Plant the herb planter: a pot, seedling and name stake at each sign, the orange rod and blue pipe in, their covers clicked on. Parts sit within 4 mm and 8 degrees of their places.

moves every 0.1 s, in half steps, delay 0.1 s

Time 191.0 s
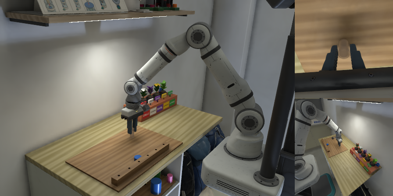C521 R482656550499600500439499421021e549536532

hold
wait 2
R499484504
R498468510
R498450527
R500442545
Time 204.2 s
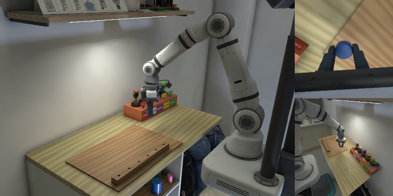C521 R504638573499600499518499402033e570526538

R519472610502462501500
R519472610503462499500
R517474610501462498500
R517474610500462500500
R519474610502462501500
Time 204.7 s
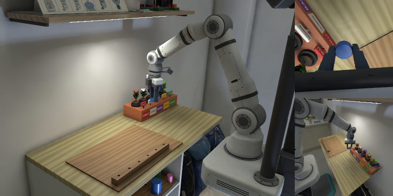C521 R509631602500600499550499413033e570530550

R519474610502462501500
R519474610502462501500
R519474612500462500500
R519474610500462500500
R517474610502462501500
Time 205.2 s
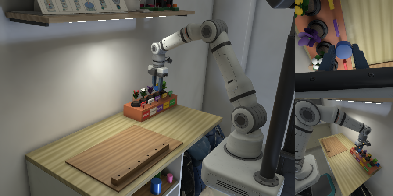C521 R514623631499600499577500436033e569538565

R517474610502462501500
R519472610502462501500
R519476610500464500500
R517482601501466498500
R515494589503470499500
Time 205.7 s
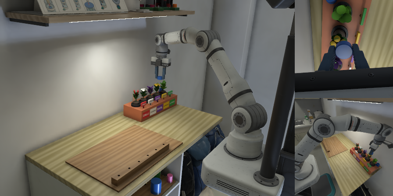C521 R519616660499600499594500465033e567555583

R512508573502474501500
R511522560502480501500
R506542550500484500500
R504558538500488500500
R504572527
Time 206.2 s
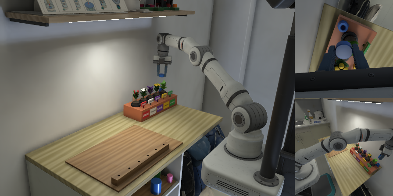C521 R521622677500600500599500484033e565575596

R504574517
R502560507
R501540503
R500518500
R501506498500498500500
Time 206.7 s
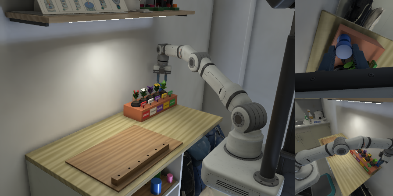C521 R522637680500600500599500485033e565578598

hold
hold
R500498500
hold
R500504500
R500512500
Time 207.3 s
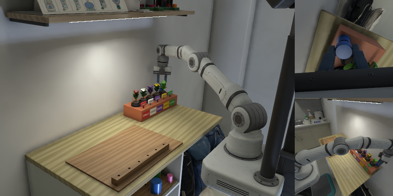C521 R522638680500600500599500486033e565578598

R500518500501502503500
R500518500
R502518501500500500500
R500522500
R500526500
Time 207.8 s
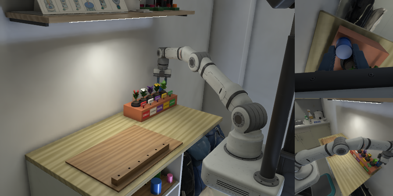C521 R522642680499600500599501486033e565578598

R501524498
R501520498
R498524499
R498524499
hold
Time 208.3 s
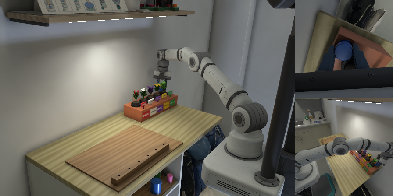C521 R522645680499600501599501486034e565578598

hold
R499522502
hold
hold
hold
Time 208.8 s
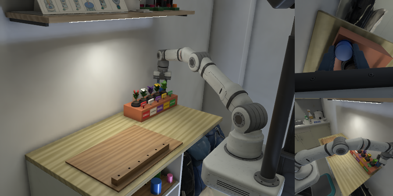C521 R522645680499600501599501486033e565578598

hold
hold
hold
hold
hold
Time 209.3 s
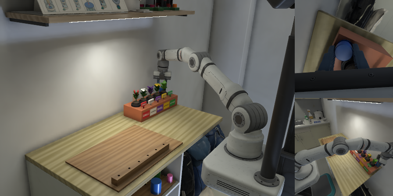C521 R522645680499600501599501486033e565578598

hold
hold
hold
hold
hold
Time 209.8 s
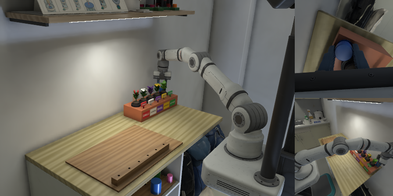C521 R522645680499600501599501486033e565578598

hold
hold
hold
hold
hold
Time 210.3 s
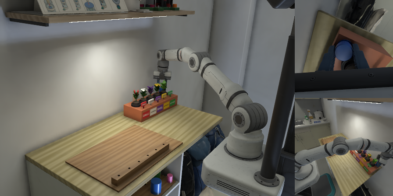C521 R522645680499600501599501486033e565578598

R499516502
R499508502
R499502502
R499496502
hold
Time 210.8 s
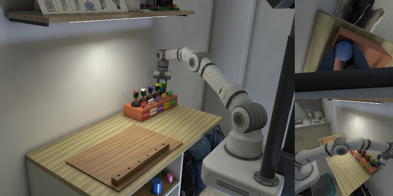C521 R522645680499600500599501486033e565578598

hold
R500498500
hold
hold
hold
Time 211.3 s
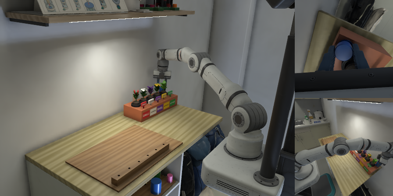C521 R522644680499600500599501486033e565579598

R500496500
R500494500
R500494500
hold
hold
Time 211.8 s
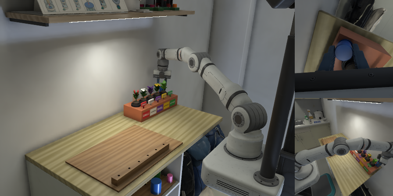C521 R522643680499600500599501486033e565579598

hold
R501506496
R504512495500500500511
hold
hold
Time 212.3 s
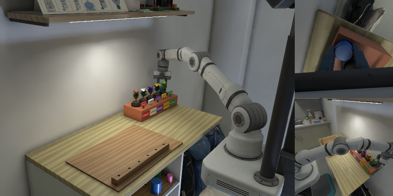C521 R522645680499600500599501486043e565578598

hold
hold
hold
R500488500
R500476500
R500468500
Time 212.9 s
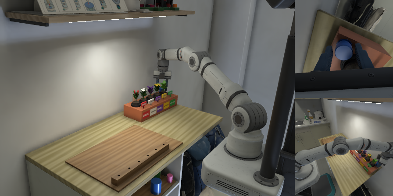C521 R522643680499600500599501486044e565577597

R500472500
R498482499
hold
hold
R502500501500500500460
R502500501500500500460
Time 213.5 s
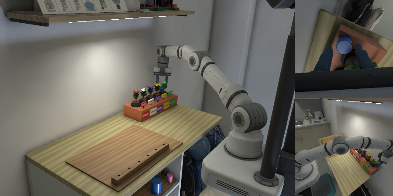C521 R522639680499600500599501486044e565577597

R500500500500500500460
R500500500500500500461
hold
hold
hold
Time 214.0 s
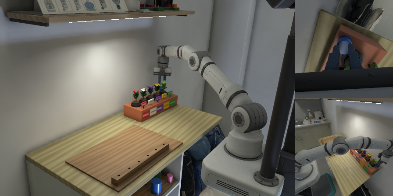C521 R522639680499600500599501486012e565577597

hold
R501500498
R501504498
R500510500
R500514500
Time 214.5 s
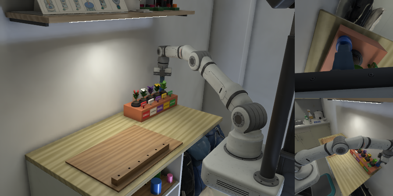C521 R522639680499600500599501486000e565577597

R500516500
R500520500
R500528500
R500532500
R500536500
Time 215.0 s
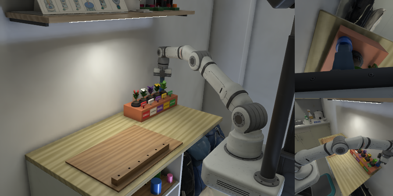C521 R522640680499600501599502486000e565576597

R500536500
hold
hold
R500526500
R500514500
R500504500
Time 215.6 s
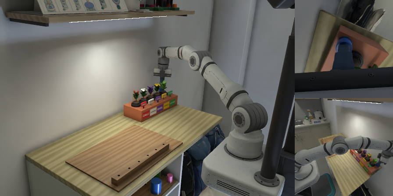C521 R522640680499600501599502486000e565577597

R500494500498500499540
R500492500500500500540
R500494500500500500540
R501498498500500500540
R500500500500500500532
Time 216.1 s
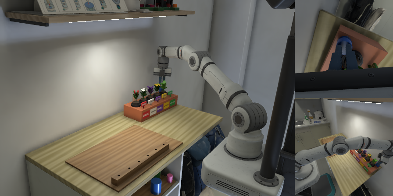C521 R522639680499600500599501486017e565577597

hold
hold
hold
hold
hold
R500508500
